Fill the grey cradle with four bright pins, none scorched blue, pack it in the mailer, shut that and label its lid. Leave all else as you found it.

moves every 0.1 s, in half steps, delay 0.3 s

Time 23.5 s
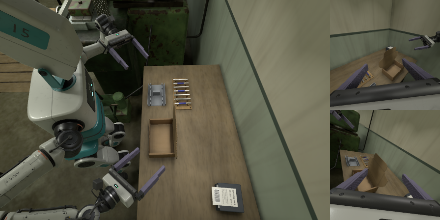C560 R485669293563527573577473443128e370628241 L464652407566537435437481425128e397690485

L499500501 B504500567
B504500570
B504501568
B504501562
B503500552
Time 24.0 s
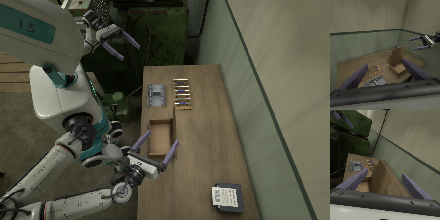C560 R497669316549527583587473458128e394628243 L455652424577537448452481415128e373690488

B502500539
B502500525
L501500499
R500500497
hold
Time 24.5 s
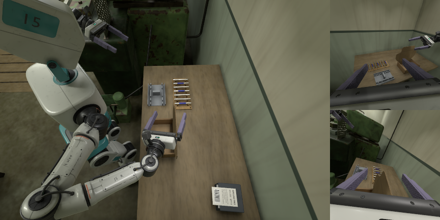C560 R505669344529527592594473479128e420628250 L440652440587537467472481406128e347690485

hold
hold
hold
hold
R507486533507496507460
R514472568517492514460
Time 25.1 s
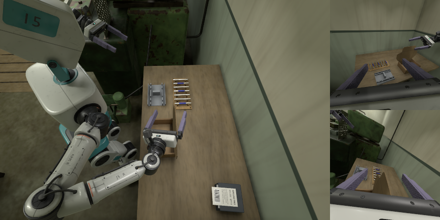C560 R505669345528527592594473479128e422628251 L440652441587537467473481406128e346690484

R521464589522490520460
R523458598524488521500
R525458602527490521500
R529462601527494521460
R535468592520508520472
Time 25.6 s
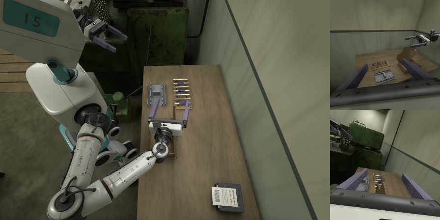C560 R508664357521520596597484482127e435631250 L440652441587537467473481406128e346690484

R542476585513524521500
R543482581510532521500
R548484580508534520500
R550486580508532520500
R550488580510532521500
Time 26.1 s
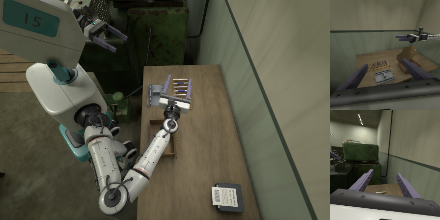C560 R518654386524504597597510476076e463643254 L440652441587537467473481406128e346689484

R549486578508534520500e600572598
R549484578508534520500e591560618
R549486578508532520500
R549490575510532518500
R539492563507526516500
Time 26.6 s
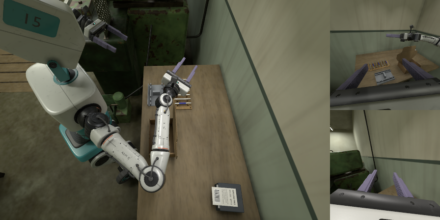C560 R531650407550504586582530451060e488661273 L440652441587537467473481406128e346689484

R528492545506520511500
R517494523503512506500
hold
hold
hold
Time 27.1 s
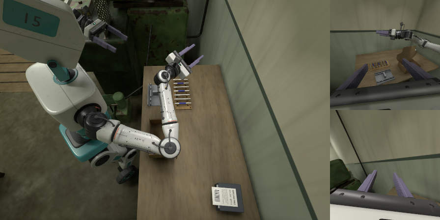C560 R541648424568508573563545437060e503670304 L440652441587537467473481406128e345689484

R499500501
Re499522510
Re494548520
Re491556525
Re488556531
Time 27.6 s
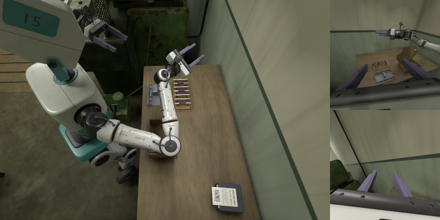C560 R542648424569508572562545436060e504670306 L440652441587537467473481406128e345689484

Re486560534
Re483560539
Re478560544
Re473560549
Re469558554
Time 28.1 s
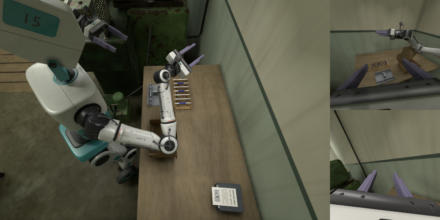C560 R541648424568508573562545436060e501685313 L440652441587537467473481406128e346690484

Re471548551
hold
hold
hold
hold
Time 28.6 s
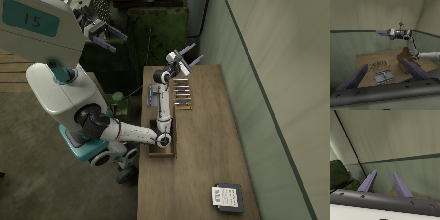C560 R541648424568508573562545436060e494700326 L440652441587537467473481406128e346690484

R500500500
B499500494
B498500484
B496500472
R501500496 L501500499 B495500461
B494500450
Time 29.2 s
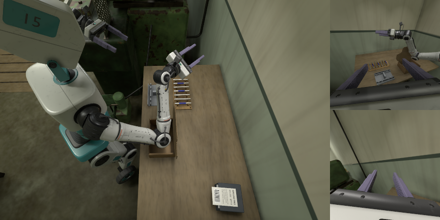C560 R542648422569508572562545435060e494700326 L441652440586537466471481406128e346690484

L501500499 B492501441
R501500499 L501500499 B491501434
B491501429
B490500426
R500500500500502500500 B490500424
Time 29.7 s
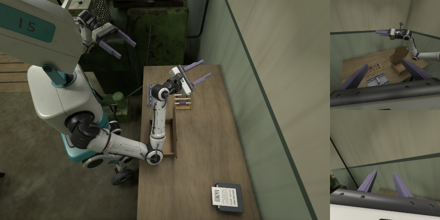C560 R548648390581508558549545425060e484700306 L452652426579537451455481413128e364690486

B490501424
B490501426
B491501430
B492500436
L500500500 B493500444
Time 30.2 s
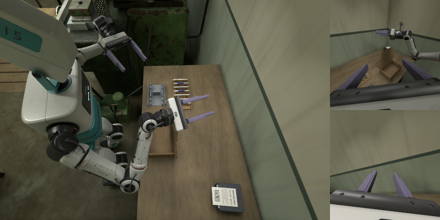C560 R546648343593508535528545415060e461700276 L462652402564537433434481427128e396690483

B494500454
R501500501 B495501465
L500500503 B497500476
R501500504 B499500488
R501500504 L500500503 B494500498
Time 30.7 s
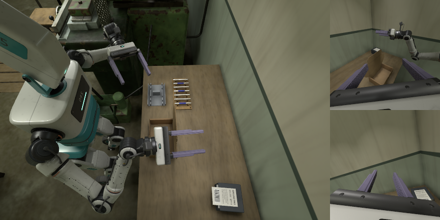C560 R533648301599508511507545411060e436700258 L466652379546537419419481445128e420689473

B481500505
L496498501 B466500509
R493496499501498499500 B457500510
B458500510
B469499508
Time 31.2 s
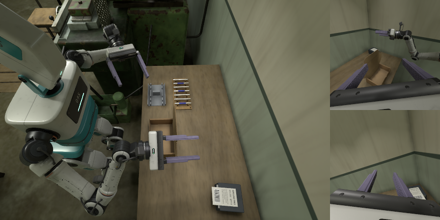C560 R529649297599508509504545411060e428700256 L464652377543537418417480447128e420690471

B485499504
hold
hold
hold
hold
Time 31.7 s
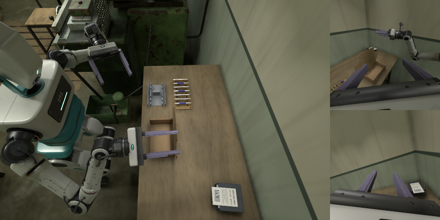C560 R511648302599507512508546411060e413700257 L443652379546537420419481445128e399689473

hold
R500500500
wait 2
L518522510507490501460
L539544520511480503460
L552558527514474506460
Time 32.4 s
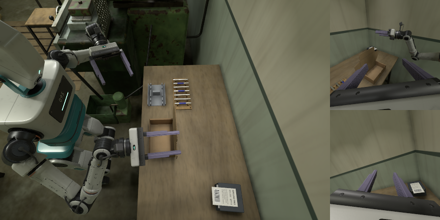C560 R512648302599508512508546411060e413700257 L444652379546537419419481445128e399689473

L559564532518470507460
L561568533518470507460
L561568533517470509460
L559568534517468511460
L558566533515468513460
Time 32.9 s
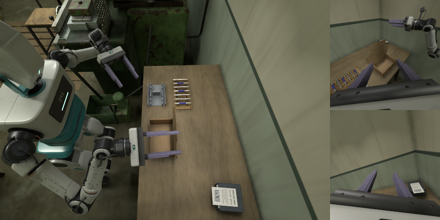C560 R512648302599508512508546411060e413700257 L457665385559549436433486427088e397689475

L558568533515468513470
L556568534515470513500
L556568534514470514500
L556570534513470516500
L556568534510468516500
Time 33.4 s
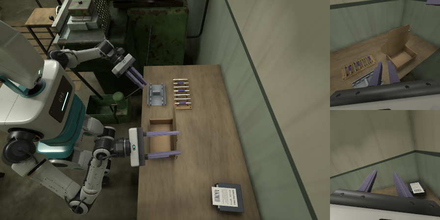C560 R512648302599508512508546411060e413700257 L473684395568564463459492409020e401689472

L555568533508468517500
L554568531507470518500
L551566531507472518500
L541554527506476514500
L530538519504482510500
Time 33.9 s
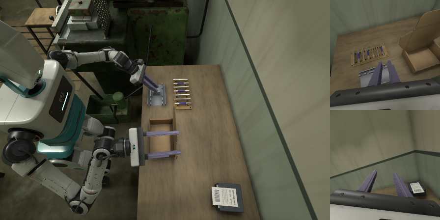C560 R512648302599508512508546411060e413700257 L487701403565575487484497401020e408691464

L517522509501490504500
L508508503
L501502501
L499500501500500500500
hold
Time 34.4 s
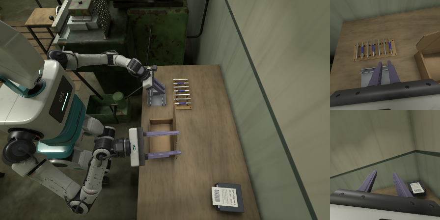C560 R512648302599508512508546411060e413700257 L497714409556583502504500400020e414692457

hold
L528512500500500497500
L558524499500500492500
L579534498500500489500
L588538498500502489500
L585540498500502489500
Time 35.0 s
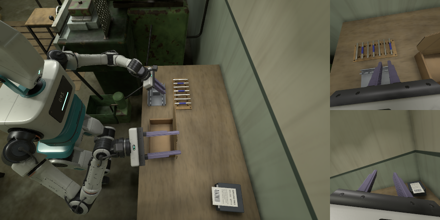C560 R512648302599507512508546411060e413700257 L499715409557582502504500400020e414692456

L576542498502502487500
L559544498
L541546499499500496500
L528544500
L520542500
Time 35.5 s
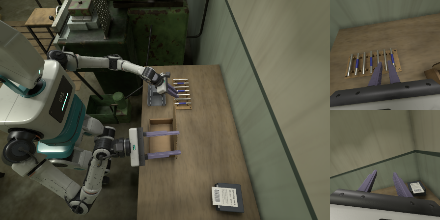C560 R512648302599508512508546411060e413700257 L521725409564577502503500400020e418694449

L511526500
hold
hold
hold
L500500500500500500488
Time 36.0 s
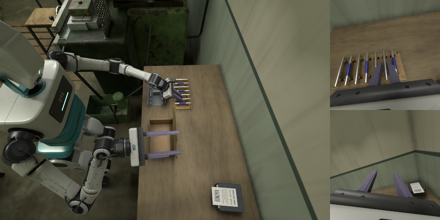C560 R512648302599508512508546411060e413700257 L529736409565576502503500400020e419696444

hold
hold
hold
hold
hold
L500494500
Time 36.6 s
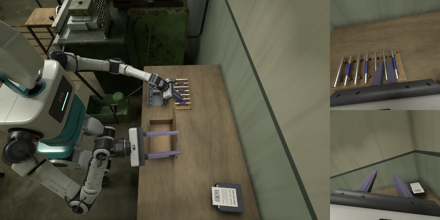C560 R512648302599508512508546411060e413700257 L528736409565576502503500400011e419696444

L500470500
L494444500
L468442496
L438456494e477512531
L415478494e464524538
L408494492
L404502491
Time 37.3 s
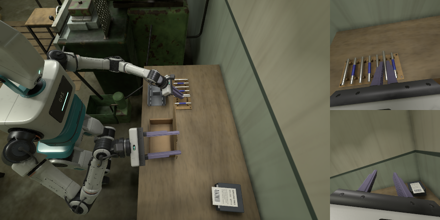C560 R512648302599507512508546411060e413700257 L526727408566576502503500400011e419693446

L404502491
L402502492
L408504492
L429514494
L453524495
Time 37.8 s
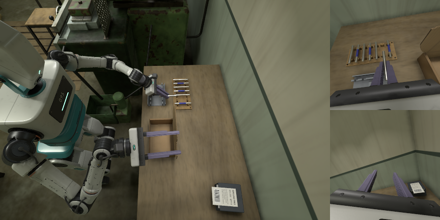C560 R512648302599507513508546411060e413700257 L501724406566575502503500400011e408699457

L477520497
L493508499
L497502500
hold
hold
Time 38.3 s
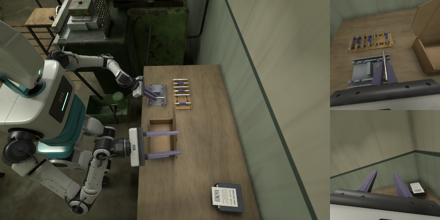C560 R512648302599508512508546411060e413700257 L485728405566575502503500400011e401703462

hold
L501520499
L501538499
L501538499
L500528500
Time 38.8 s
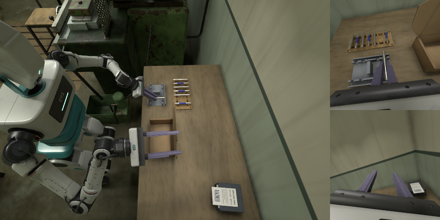C560 R512648302599508512508546411060e413700257 L484728405565576502503500400011e400703462

L500522500
L500518500
L500510500
L500502500
hold
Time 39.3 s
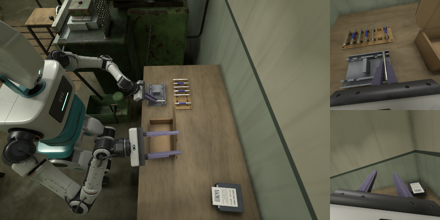C560 R512648302599508512508546411060e413700257 L485737405565576502503500400011e398706462

hold
L500500500500500500510
hold
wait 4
L500484500
L500454500
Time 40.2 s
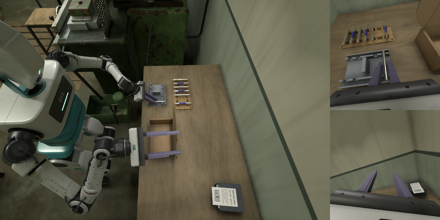C560 R512648302599507512508546411060e413700257 L485738405565576502503500400021e397706462

L517438506
L544444513
L569464522
L586484527
L593496529
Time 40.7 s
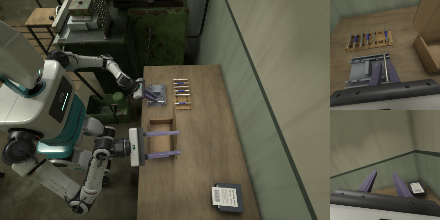C560 R512648302599507512508546411060e413700257 L486730405566576502503500400021e400703462

L596500529
L596502529
L592506528
L578516522
L556532515
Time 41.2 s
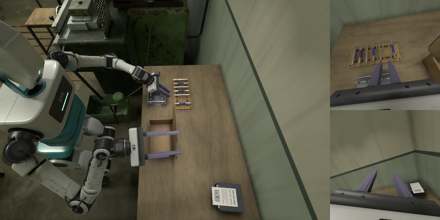C560 R512648302599508512508546411060e413700257 L506725411565576502503500400021e410697457

L535544507
L521550504
L511540500
hold
hold
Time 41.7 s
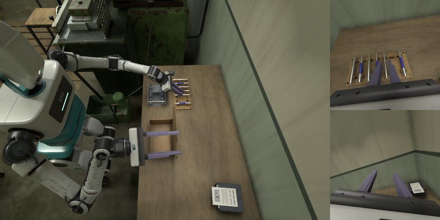C560 R512648302599508512508546411060e413700257 L527731417565576502503500400021e417695449

L500500500
hold
L500500500500500500487
hold
hold
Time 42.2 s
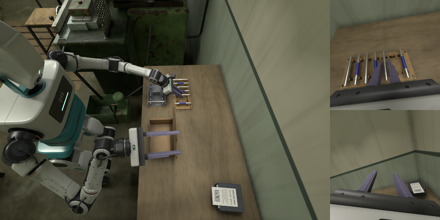C560 R512648302599507512508546411060e413700257 L529736417565576502503500400021e417696448

hold
L500500500
hold
L500484500
L500456500
L484440498
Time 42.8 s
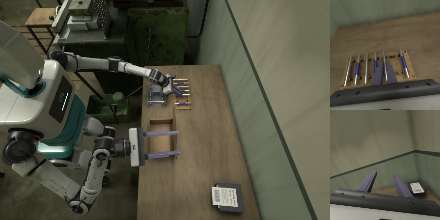C560 R512648302599508512508546411060e413700257 L529736417565576502503500400011e417696448

L453448495
L427468494
L411488492
L407498491500500500500
L404502491
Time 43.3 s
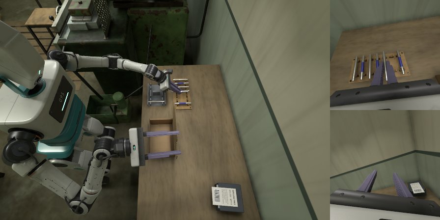C560 R512648302599507513508546411060e413700257 L522725416566575502503500400011e416694451

L404502491
L404502491
L418510491
L443522494
L469522497
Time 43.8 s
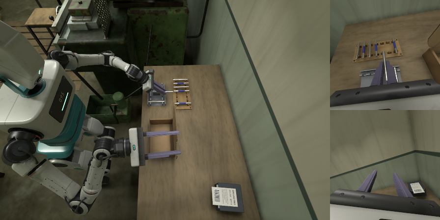C560 R512648302599507513508546411060e413700257 L496724414566575502503500400011e404698463

L486514497
hold
L497502500
hold
hold
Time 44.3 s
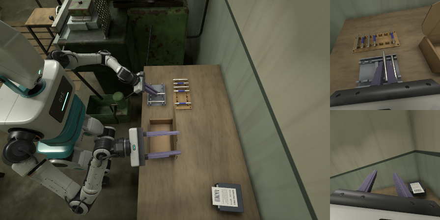C560 R512648302599508512508546411060e413700257 L485728413566575502503500400011e396700468

hold
L500520500
L500538500
L499538501
L499528501
L500522500
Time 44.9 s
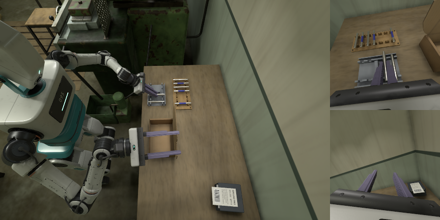C560 R512648302599507512508546411060e413700257 L485731413565576502503500400011e396701468

L500518500
L500510500
hold
hold
L500500500500500500510
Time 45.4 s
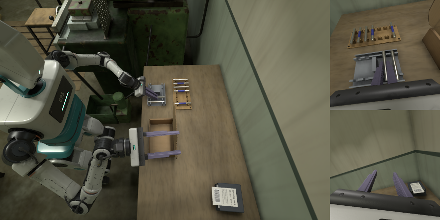C560 R512648302599508512508546411060e413700257 L485738413565576502503500400011e393703468

hold
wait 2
L500494500
L500468500
L506440503
L530440516
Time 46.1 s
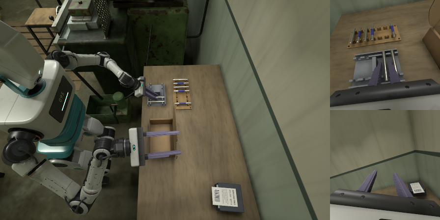C560 R512648302599507512508546411060e413700257 L485738413566576502503500400021e393703468

L558454530
L578476539
L586492544
L589500547
L590500549
